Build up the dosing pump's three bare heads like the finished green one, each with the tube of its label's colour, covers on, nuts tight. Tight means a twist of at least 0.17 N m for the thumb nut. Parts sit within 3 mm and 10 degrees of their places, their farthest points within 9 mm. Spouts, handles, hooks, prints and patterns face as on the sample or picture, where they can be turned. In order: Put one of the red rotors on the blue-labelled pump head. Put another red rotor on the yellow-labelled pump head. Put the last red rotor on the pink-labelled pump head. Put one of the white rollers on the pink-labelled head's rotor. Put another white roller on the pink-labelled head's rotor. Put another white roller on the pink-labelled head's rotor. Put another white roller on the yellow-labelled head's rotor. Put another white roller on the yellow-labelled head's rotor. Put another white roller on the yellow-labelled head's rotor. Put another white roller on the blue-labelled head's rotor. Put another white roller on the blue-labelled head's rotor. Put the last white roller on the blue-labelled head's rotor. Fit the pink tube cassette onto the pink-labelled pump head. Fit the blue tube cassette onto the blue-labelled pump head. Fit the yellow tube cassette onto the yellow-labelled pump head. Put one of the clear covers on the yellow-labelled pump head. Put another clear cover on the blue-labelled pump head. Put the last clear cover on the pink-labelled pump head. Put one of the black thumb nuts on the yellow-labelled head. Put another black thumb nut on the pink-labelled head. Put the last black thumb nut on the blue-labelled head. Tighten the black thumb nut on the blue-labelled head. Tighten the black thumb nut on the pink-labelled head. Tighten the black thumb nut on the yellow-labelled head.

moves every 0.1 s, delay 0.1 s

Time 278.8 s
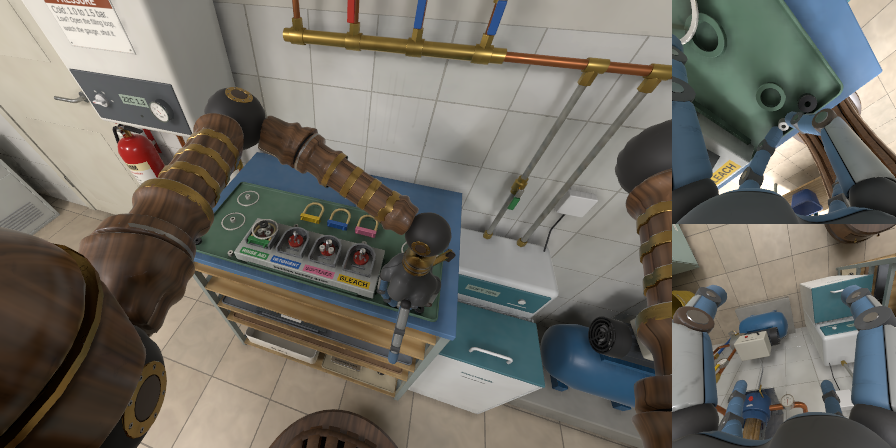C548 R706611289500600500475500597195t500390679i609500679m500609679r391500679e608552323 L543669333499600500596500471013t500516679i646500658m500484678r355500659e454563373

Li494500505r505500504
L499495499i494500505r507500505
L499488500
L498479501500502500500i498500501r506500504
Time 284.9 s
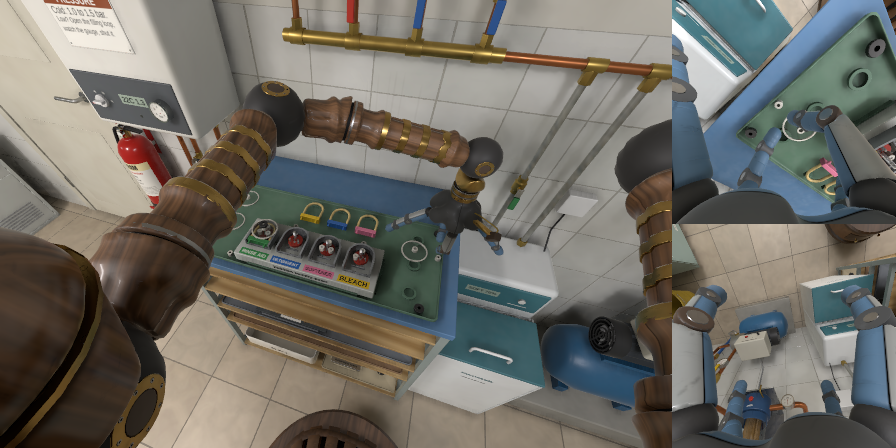C548 R705611288500600500475500597195t500390679i609500679m500609679r391500679e608552323 L575655370499600500472499404020t500520679i646500657m500480679r354500658e473561370

L500509500
hold
L498500499500500500500
L498499499
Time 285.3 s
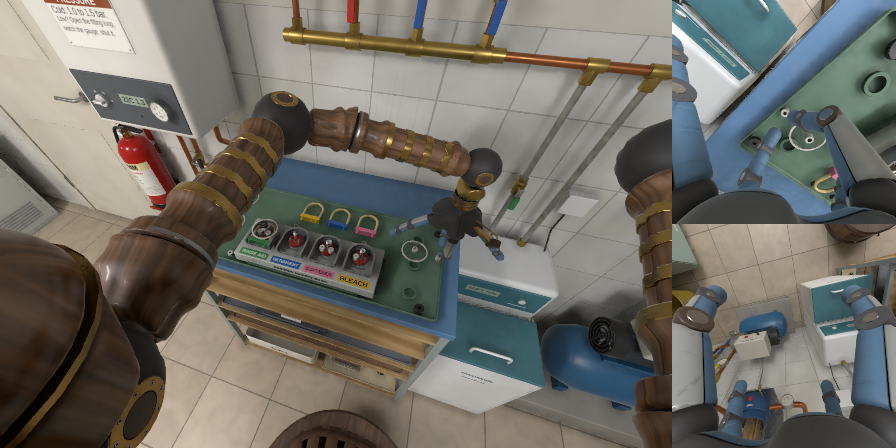C548 R705610288500600500475500597195t500390679i609500679m500609679r391500679e608552323 L577660371500600500471500404020t500520679i646500657m500480679r354500657e475564369

hold
hold
hold
L498505498
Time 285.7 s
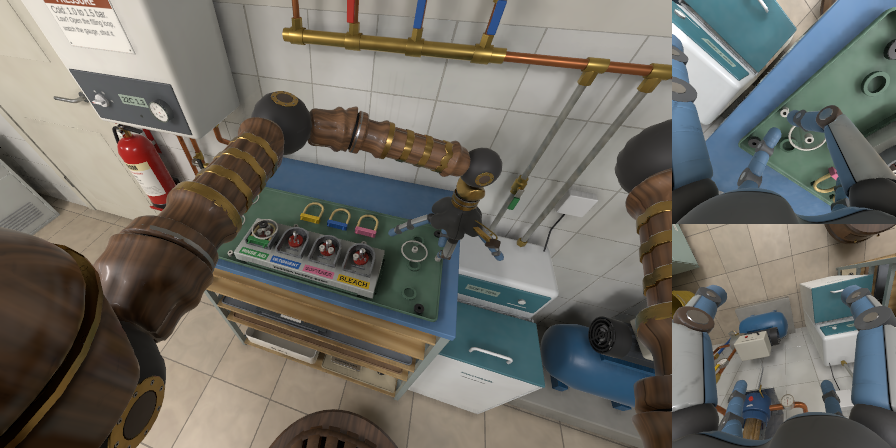C548 R706611288500600500475500597195t500390679i609500679m500609679r391500679e608552323 L577660371500600500471500404020t500520679i646500657m500480679r354500657e475564369

L498512496
L499516497500501500500
L499516499
L499513499500500499500
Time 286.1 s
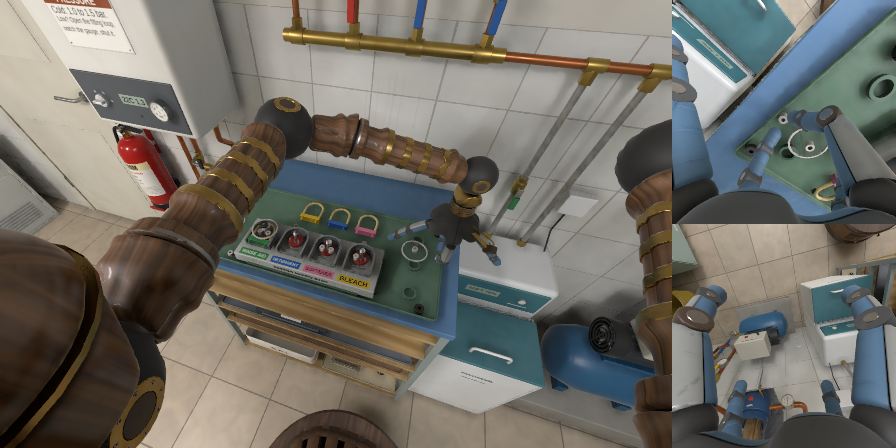C548 R706611288500600500475500597195t500390679i609500679m500609679r391500679e608552323 L577666370500600500470500405020t500520679i646500657m500480679r354500657e476566369

L499509499
L498504499
hold
hold
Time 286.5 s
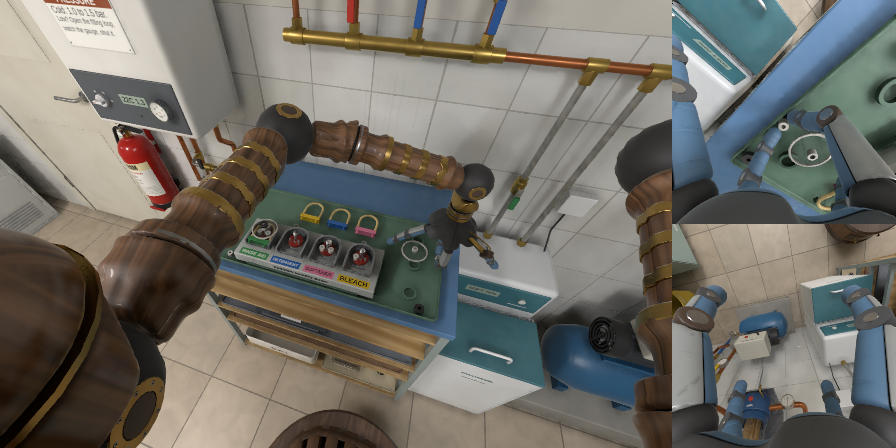C548 R706611288500600500475500597195t500390679i609500679m500609679r391500679e608552323 L577669370500600500470500405020t500520679i646500657m500480679r354500657e476569369

hold
Lt500498500m500503500
Lt500495500m500505500
hold
Lm500502499
L499500499t500498498i497500502m500506497r502500502
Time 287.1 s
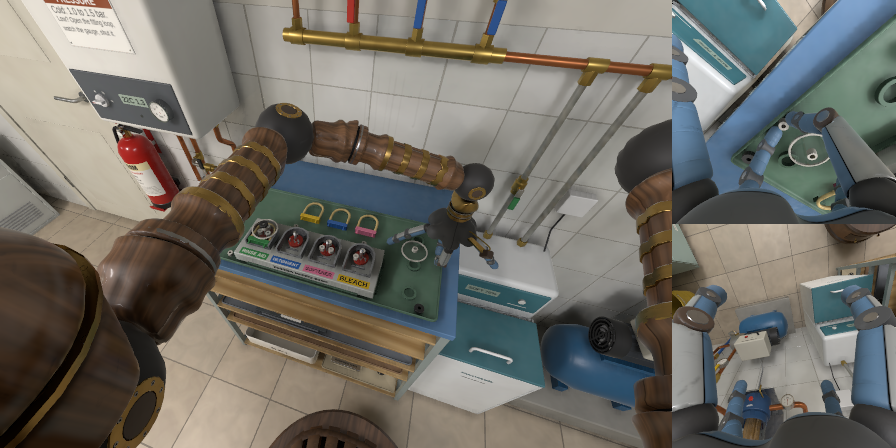C548 R706611288500600500475500597195t500390679i609500679m500609679r391500679e608552323 L577669370500600500470500405014t500517679i646500657m500483679r354500657e476569369

Lt500497498i494500505r505500505
Li492500506m500506497r507500506
Li492500506r508500506
L499498499i492500506m500505498r506500505
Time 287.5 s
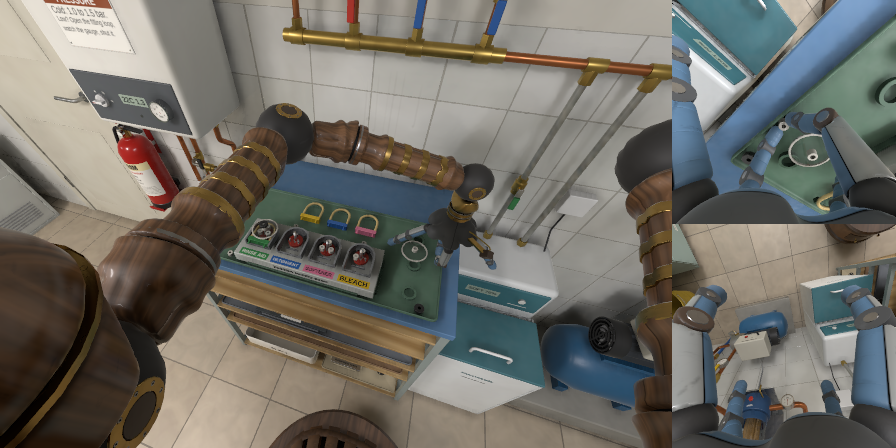C548 R706611288500600500475500597195t500390679i609500679m500609679r391500679e608552323 L577669370500600500470500405013t500516678i641500662m500484679r358500661e476569369

L498491499i494500504r507500505
L497482499i494500504r506500504
L490471499500501500500t500496498i495500503r502500501
L481464497500503500500r502500501
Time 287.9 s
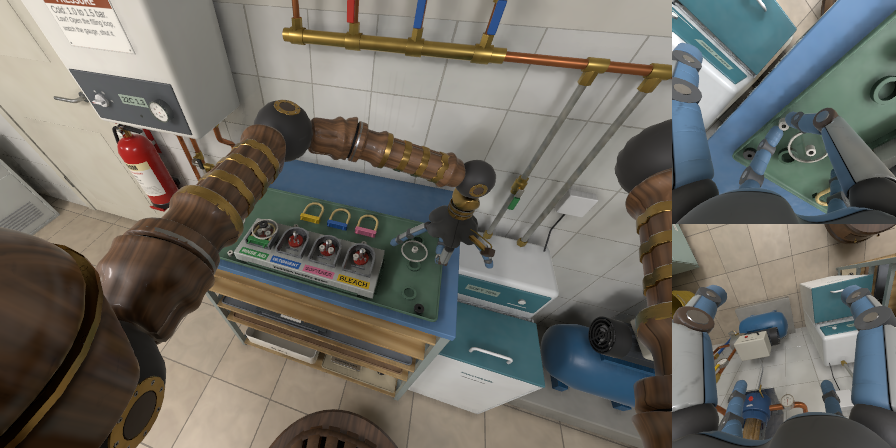C548 R705611288500600500475500597195t500390679i609500679m500609679r391500679e608552323 L576666370500600500470500405012t500516679i632500668m500484679r367500668e475567369

L468466495500504500500r503500502
L457474493500505500500
L451483493499505500500e456491505
L448491493499505501500e455495503
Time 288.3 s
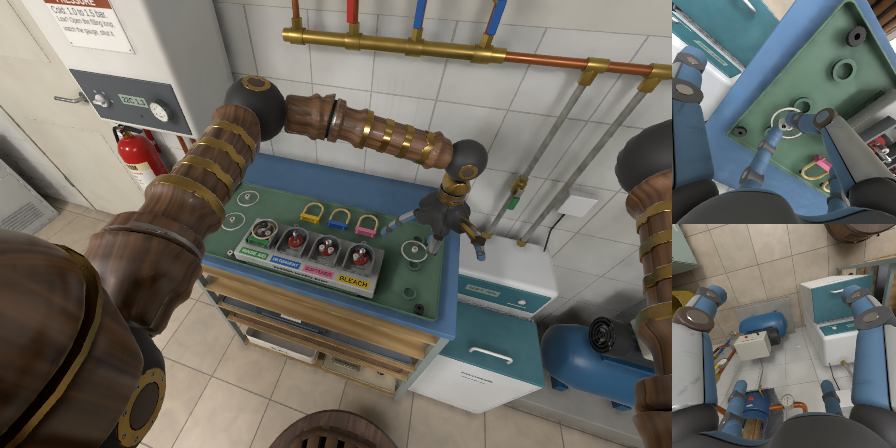C548 R705611288500600500475500597195t500390679i609500679m500609679r391500679e608552323 L564652368501600501465501406012t500516678i629500669m500484679r370500670e461557372

L447497492499506501500e455496501
L447499492500506501500e455496499
L448500492500505501500
L452500493499505501500
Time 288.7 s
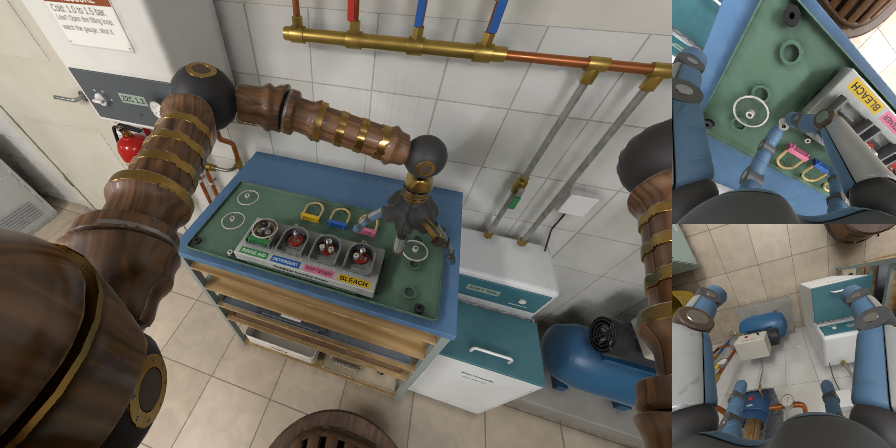C548 R706610288500600500475500597195t500390679i609500679m500609679r391500679e609551323 L542649365501600501457501410012t500516678i629500669m500484679r371500670e440553372

L460500494499504500500
L468500495499503500500
L478500496
L486500498
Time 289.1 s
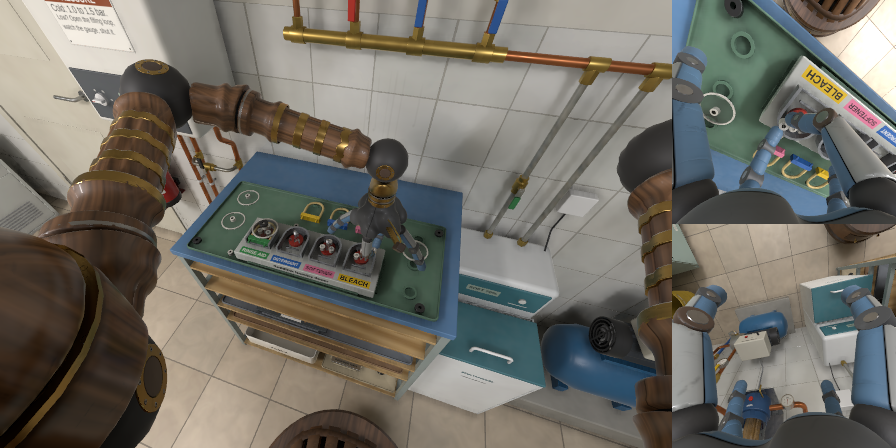C548 R706610288500600500475500597195t500390679i609500679m500609679r391500679e609551323 L525649363501600500451501413012t500516678i629500669m500484679r371500670e424551370

hold
hold
L499499499500500501500
hold
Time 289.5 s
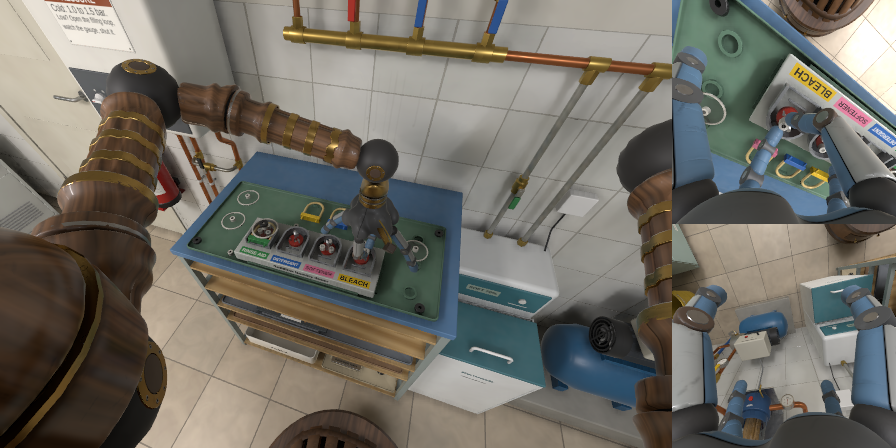C548 R706610289500600500475500597195t500390679i609500679m500609679r391500679e609551323 L522650362501600500451500413012t500516678i629500670m500484679r371500670e420551369

hold
L499505499
L499510499500499500500
L499510499
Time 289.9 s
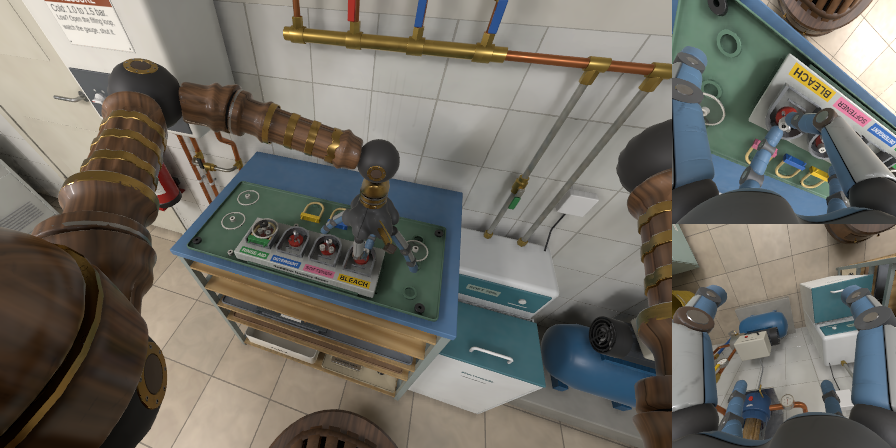C548 R706610289500600500475500597195t500390679i609500679m500609679r391500679e609551323 L521650362500600500451500413012t500516678i629500670m500484679r371500670e421551369

L499508499
L499507499
L499507499
L499507499
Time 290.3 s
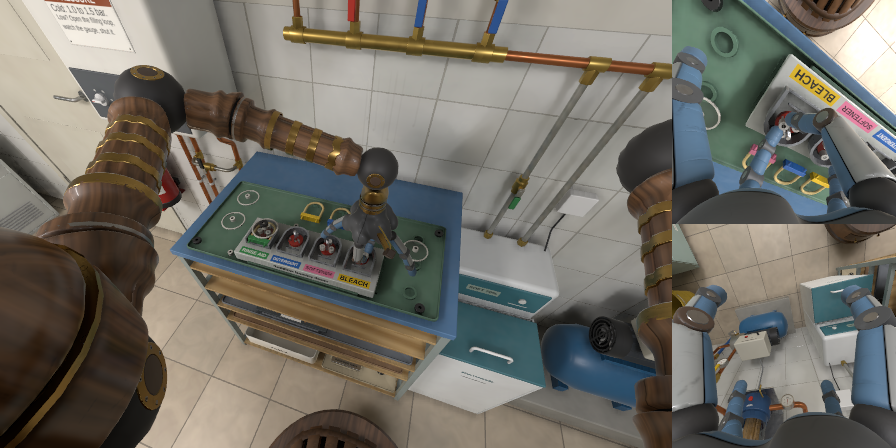C548 R706610289500600500475500597195t500390679i609500679m500609679r391500679e609551323 L521655362500600500452500412012t500516678i629500670m500484679r371500670e422554370

L499506499
L499504499
hold
hold
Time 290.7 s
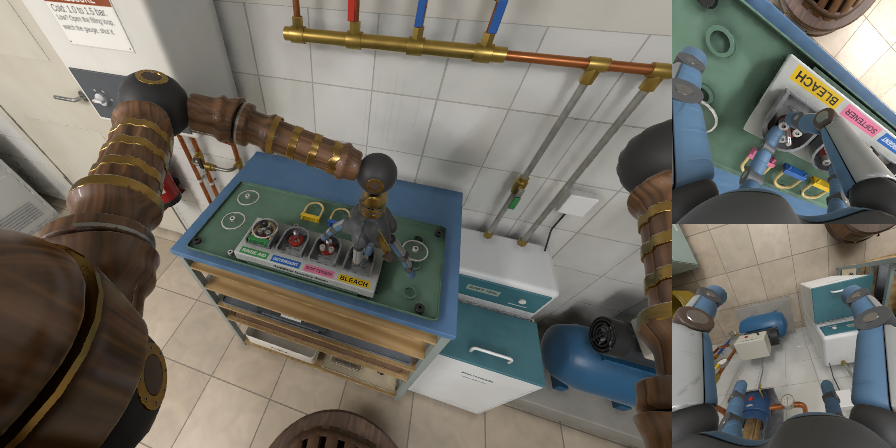C548 R706610289500600500475500597195t500390679i609500679m500609679r391500679e609551323 L521657362500600500452500412012t500516678i629500670m500484679r371500670e422555370

hold
Lt500498499m500503499
Lt500501500m500501500
Lm500499500
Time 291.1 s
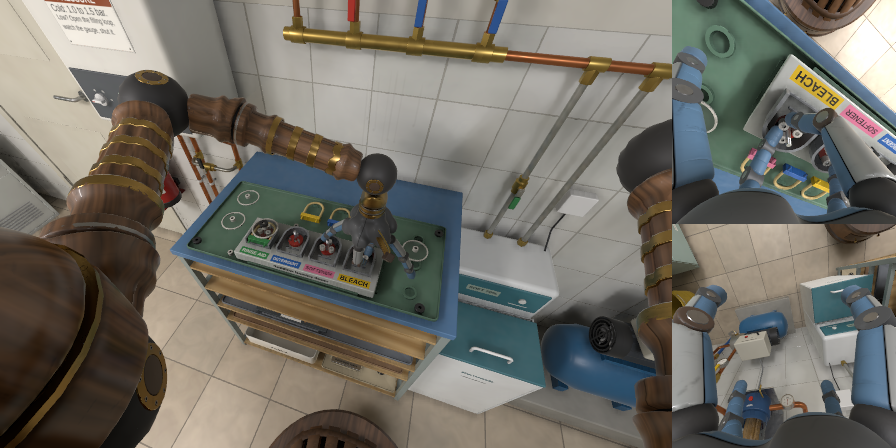C548 R706610289500600500475500597195t500390679i609500679m500609679r391500679e609551323 L521658362500600500452500412013t500516678i629500670m500484679r371500670e422555370

Lt500502500m500498500
Lt500502500m500497500
Lt500502500
Lt500501500m500498500
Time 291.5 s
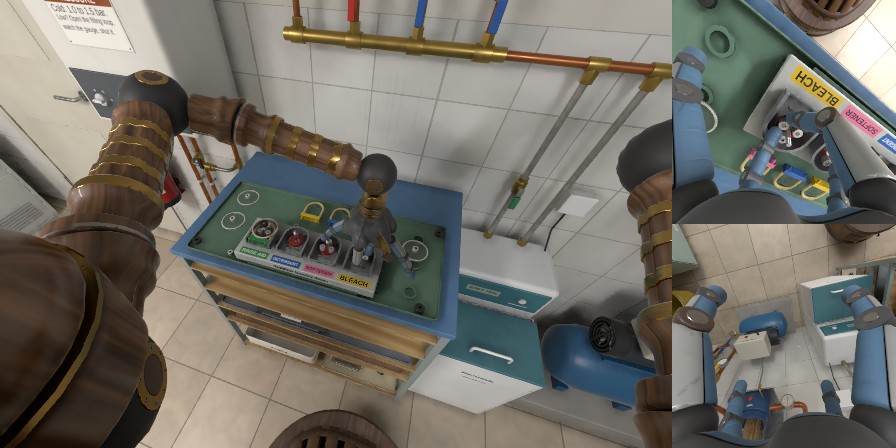C548 R706610289500600500475500597195t500390679i609500679m500609679r391500679e609551323 L521658362500600500452500412017t500518679i629500670m500482679r371500670e422555370

hold
L499495500
L499487500i502500499m500499500r498500499
L499479500501498500500i509500494r491500494
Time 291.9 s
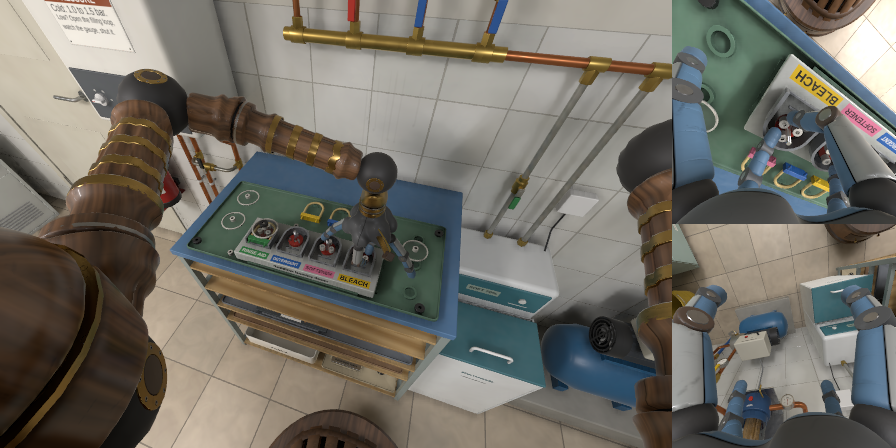C548 R706610288500600500475500597195t500390679i609500679m500609679r391500679e609551323 L521656362500600500452500412019t500519679i629500669m500480679r371500670e422555370

L499473502501493500500t500501500i511500492r488500491
L499472504500485501500i511500492r488500491
L500474508500477501500i508500494r491500493
L501479512500472501500i506500496
